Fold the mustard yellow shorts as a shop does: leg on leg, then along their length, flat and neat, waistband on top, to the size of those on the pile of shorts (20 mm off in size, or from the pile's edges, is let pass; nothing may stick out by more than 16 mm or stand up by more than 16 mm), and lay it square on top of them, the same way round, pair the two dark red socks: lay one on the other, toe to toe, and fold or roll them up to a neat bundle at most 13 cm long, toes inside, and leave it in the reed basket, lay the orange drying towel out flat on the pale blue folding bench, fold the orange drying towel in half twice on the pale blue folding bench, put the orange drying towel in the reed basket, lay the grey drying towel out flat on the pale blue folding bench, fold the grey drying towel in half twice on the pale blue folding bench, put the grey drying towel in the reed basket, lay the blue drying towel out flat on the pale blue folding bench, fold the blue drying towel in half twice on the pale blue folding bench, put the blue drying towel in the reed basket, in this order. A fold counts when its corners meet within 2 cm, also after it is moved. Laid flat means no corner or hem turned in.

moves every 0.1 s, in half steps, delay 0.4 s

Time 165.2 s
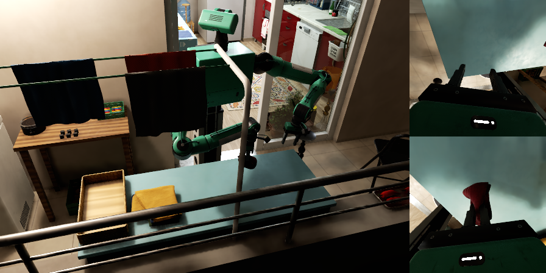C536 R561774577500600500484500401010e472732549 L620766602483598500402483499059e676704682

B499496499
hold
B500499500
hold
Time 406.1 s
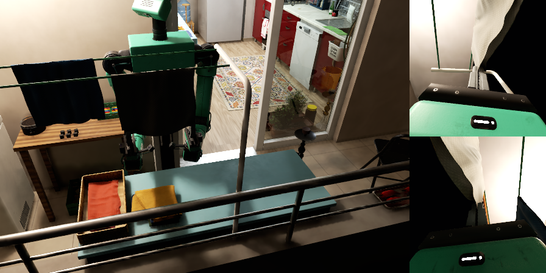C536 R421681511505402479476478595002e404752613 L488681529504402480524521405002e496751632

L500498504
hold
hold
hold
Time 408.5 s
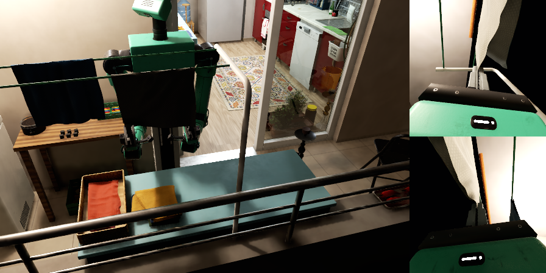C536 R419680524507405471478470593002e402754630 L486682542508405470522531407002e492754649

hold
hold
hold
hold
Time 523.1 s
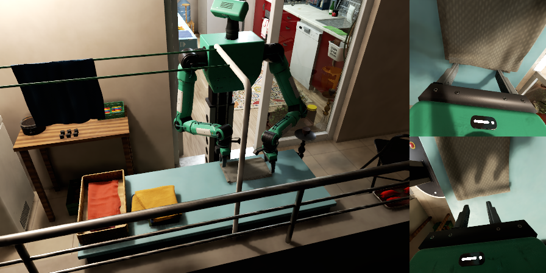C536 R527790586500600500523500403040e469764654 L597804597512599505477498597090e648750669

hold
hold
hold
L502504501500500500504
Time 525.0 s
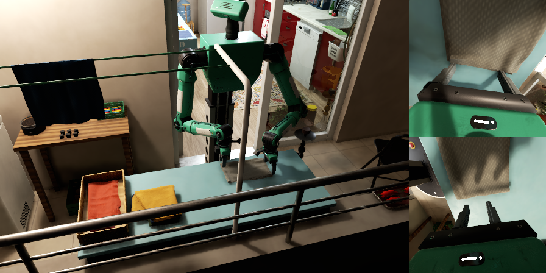C536 R527790587500600499523499403040e469764654 L598805596511599504477499597101e648750668

R503500528477500492500 L480468530476500500500
R502500529478500495500 L478472534478500501488
R502502529480500496500 L477476536480502500500
R502502529481500494495 L480482535478502499489
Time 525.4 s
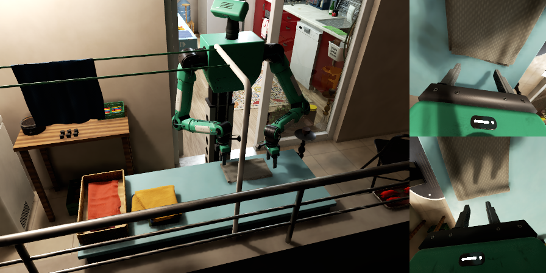C536 R528790589502599489523489403037e465764660 L600798599510599491477511597079e654748676

R503502532476500494500 L476488535475500498500
R502506534473500492500 L475494537471500496494
R501508533471500491500 L475500537469502495500
R501512531469500491496 L474508534470500493493
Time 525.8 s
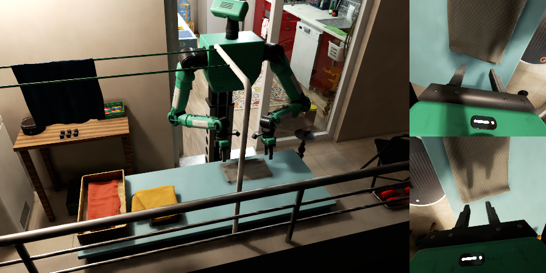C536 R528791595506596473522472407037e458762671 L596792607509596474478527594057e657747685

R502516529468500492500 L473514532471500491500
R500518529470502493500 L474518530471500491495
R500518529473502492500 L474520528472500494500
R501520527475500493500 L475522526474500495500
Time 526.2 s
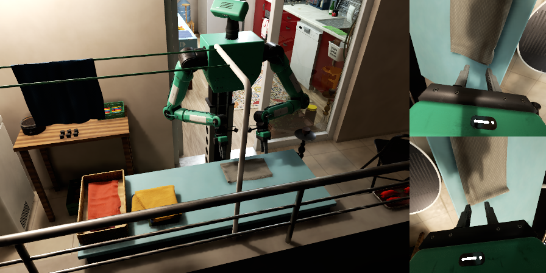C536 R529792602511588454520453414032e449758683 L591791614511588455480547586040e658747696

R500514520483498495500e494482539 L480516520480502496500
R499508513488500497497e498488525 L487512514488502497500
Re500494511
L499502502498500499497
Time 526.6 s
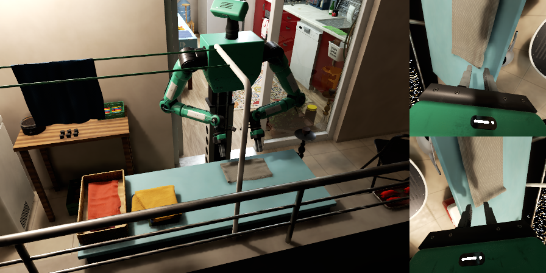C536 R529796609515573434517432428028e443750697 L584796621516574435482567572028e653749708

R500500500 L500500500500500500497
hold
hold
hold
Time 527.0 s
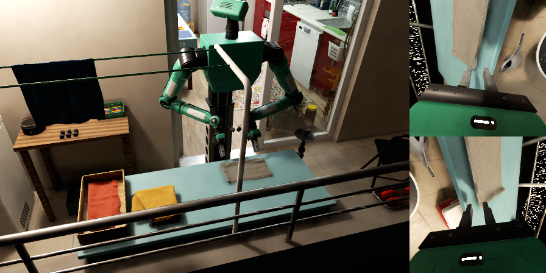C536 R529798611517568428516427434025e443749701 L582798624517569429484573567028e652749710

R500500496506500501500 L501498494506500501500
R502500490514500504503 L503500488514500502503
R504502486522500505500 L504502482520500504500
R506504485525498507500 L503502477524498506500
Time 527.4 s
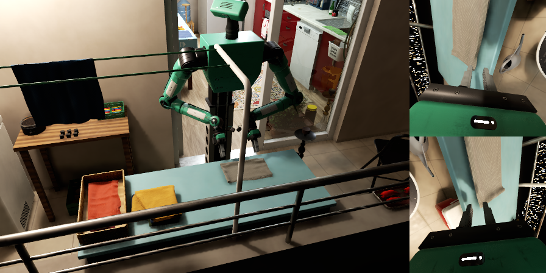C536 R529798611517568429516427434025e443749701 L582798624517569429484573567025e652749710

R507502484527498508500 L503502479527498508500
R506502485528500506503 L503502479527500508503
R506502485528500506500 L502502481528500506500
R506502487527500508500 L501502483528500506500
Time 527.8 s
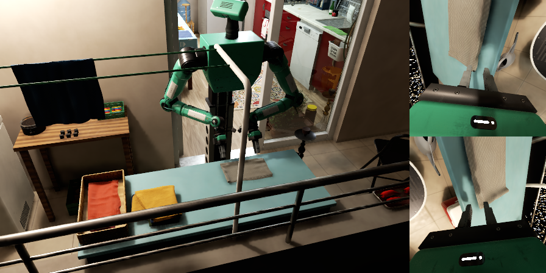C536 R530799609515576437517436426028e444751697 L583798621515577438483564575028e652749707

R505502489527500508500 L503502484525500507500
R503504488525500507503 L504502486525500507503
R502504490525500507500 L502502490528500506500
R501502494527500508500 L500502491528500506500
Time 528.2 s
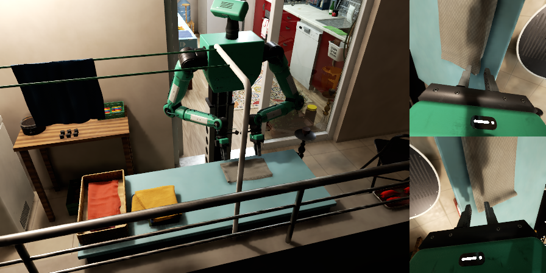C536 R532799605511589455521453414031e450757687 L583799616511589455479546586031e651751699

R502502496528500506500 L499502493527500508500
R501504498526500505500 L500504496524500506500
R500512500517500505500 L500512500516500503500
R500520500509500504500 L499518502510500502500
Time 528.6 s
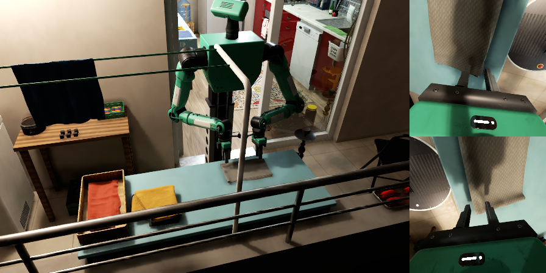C536 R533800603506596474522473406034e458761679 L584800613507597475478526594034e649752691

R499518502 L499516502
R497510501 L499512502500500500503
R497506501
hold
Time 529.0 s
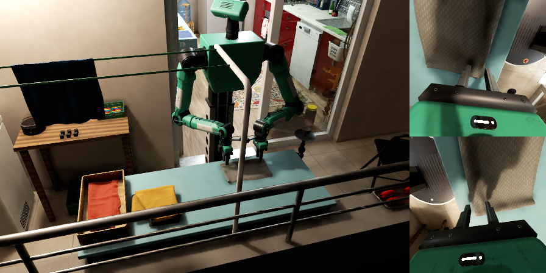C536 R533803602502599490523490403034e465763672 L584802612503599490477510597034e647753684

hold
R499498502
hold
hold
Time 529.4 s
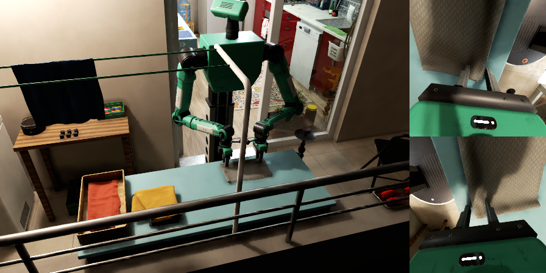C536 R533805602502600491523491403034e465763671 L584804612503600491477510597037e647753684

L499500502
R499500502
R499502502 L499502502
R499504502 L499504502
L499504502
R500502500 L500502500
R500502500 L500502500
R499502502 L497502501
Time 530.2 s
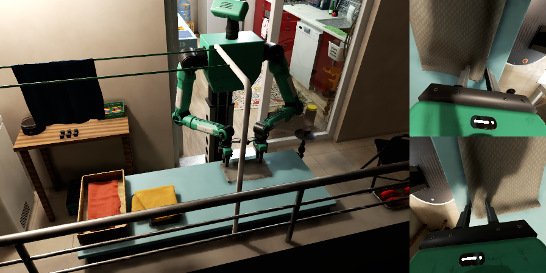C536 R533805602502600491523490403034e465763671 L584805612503600491477510597037e647753685

R499502502 L497504501
hold
hold
R498502499
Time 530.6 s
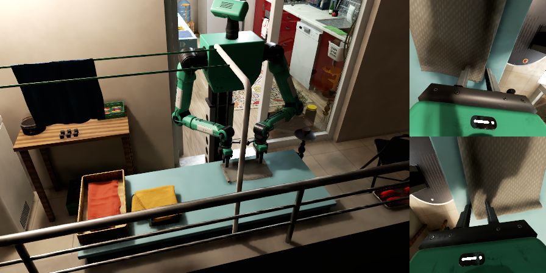C536 R533806602502600491523491403034e465763671 L584805612503600491477510597037e647753685

L497502501
hold
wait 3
L498502499498500499496
R499502497498500499500
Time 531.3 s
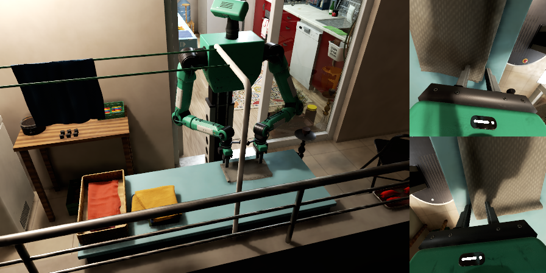C536 R533807602502600491523491403034e465763671 L584805612503600491477509597037e647753684

R500502496496500498495 L499502497497498501496
L500502496496498500500
R501504494496500498495 L500502496496500498497
R501502494496500498500 L501502494496500498500
R501502494496500500494 L501502494496500498496
R500502496494500499500 L501502494494500499500
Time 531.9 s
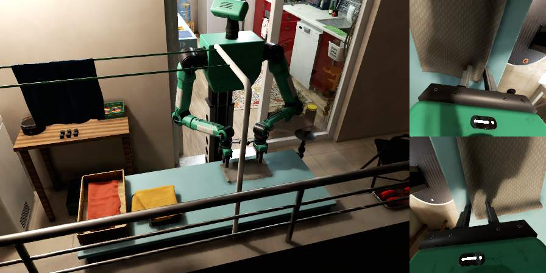C536 R533806602503600491523490403032e465763671 L584805612503600490477510597029e647753685

R500502496496500498497 L501502494496500500496
R501502494
R501500494498500499496 L502500495498500499496
R501500494
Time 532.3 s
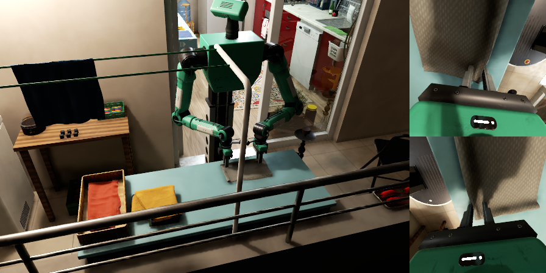C536 R534807601503599489523488403022e465763671 L584805611503599489477512597023e647753684

R500502496498500499496 L502502496498498499497
L499502497
R500500496500500500493 L500500496500500500493
R502500490500500500493 L502500490500500500493
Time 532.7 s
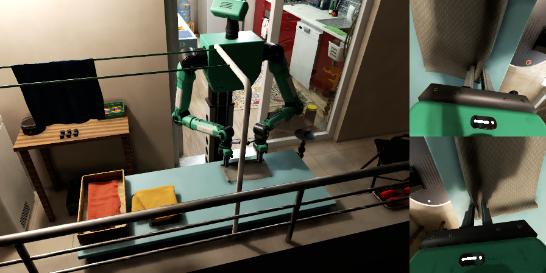C536 R534807600503599487523487404017e465763671 L585805610503599487477513596017e647753685

R502504490 L502502490
hold
hold
hold
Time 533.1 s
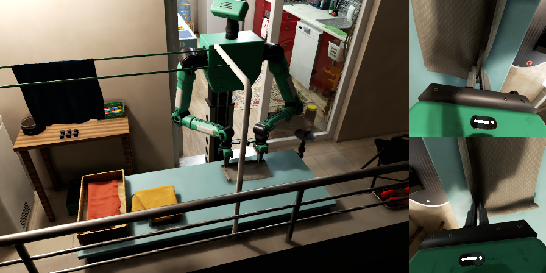C536 R534806599503599487523487404005e465763670 L585805609503599487477513596009e647753684

R497502501
hold
hold
R498490499496500500500 L501490498496500498500
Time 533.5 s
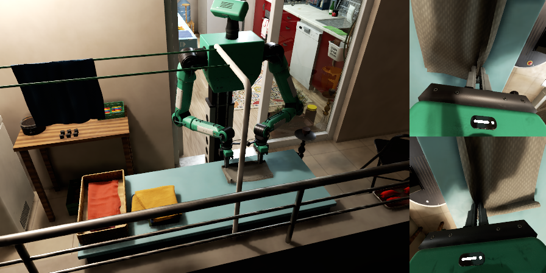C536 R534806598503599487523486404005e465763669 L585805608503599487477514596009e647753683

R501478494490500498500 L501478494491502496500
R503468488486500496500 L501466487486502496500
R504460482482500496500 L504460482482500496500
R507456475478500495500 L506456476478500495500
R507458470476500494500 L506458472475500493500
R508458468476500494500 L506458468475500493500
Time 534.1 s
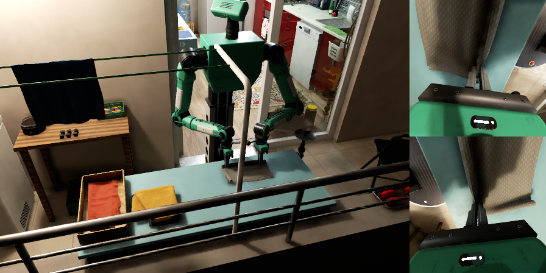C536 R534804597504598483523483404003e465763669 L585803607504599484477517596008e647753683

R508458466476500494500 L506458466476500494500
R509458465475500493500 L508458466475500493500
R509460465473500492500 L508460468472500494500
R509460465471500491500 L506460466472500494500
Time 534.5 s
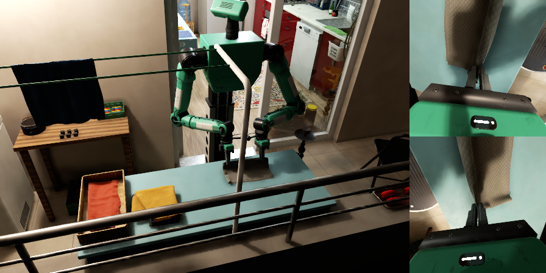C536 R536794591508594466522465409003e462763668 L587793601509594466479535591008e650752683

R507460464472500494500 L508458466473500492500
R506456466472500494500e496500498 L508456466473500492500
R508454468473500492500 L507456470473502492500
R508452473475500493500 L505454474474502495500
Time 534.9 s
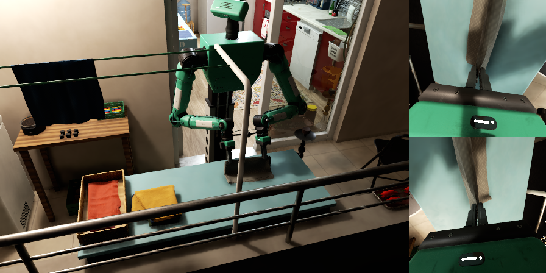C536 R538786583512586451520449416003e461763667 L588786594512586450480551584008e651751682

R507452475476500494500 L503450477476500496500
R505450478476500494500 L503450479478500495500
R504448480478500495500 L503448479478500495500
R503448484478500495500 L504448482478500495500
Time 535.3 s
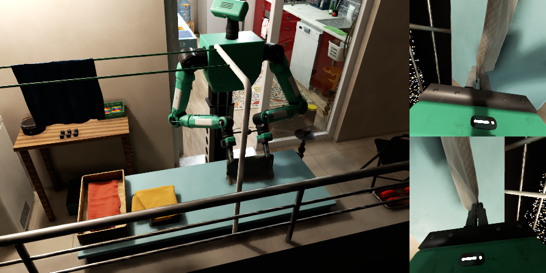C536 R540777575516573434517432429003e460763666 L590776586516573434484568571008e652750681

R502450486481500494500 L504450486480500496500
R501462492486500496500 L501462492486500496500
R501474494490500498500 L501474494491500496500
L499488497
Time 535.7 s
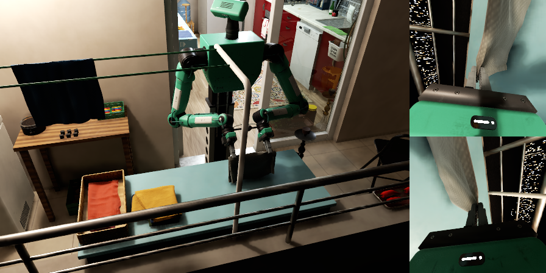C536 R541766570518560422514420441003e459762665 L591765581518560422486580559008e653749680

R497496501498500499500
hold
hold
hold
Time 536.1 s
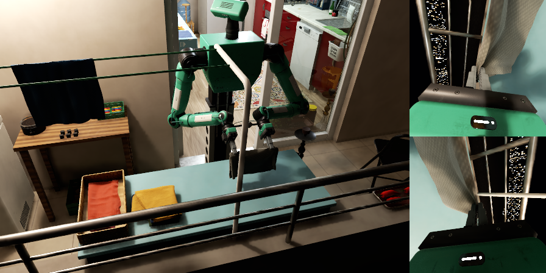C536 R542758567520551416512414451003e459762664 L592757579520551416489586550008e653749679

hold
R499492502e503494499 L499492502e503492499
R499478502e503480499 L499476502e503476499
R499464502e503464499 L499462502e503464499
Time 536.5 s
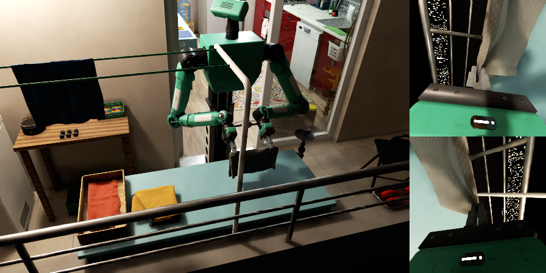C536 R541758567520550416512413451003e459762664 L592757579520550416489586549008e653749679

R499460502e500460500 L499460502e502460501
R499466502e500466500 L499468502e502466501
R499482502e500482500 L499484502e500482500
hold
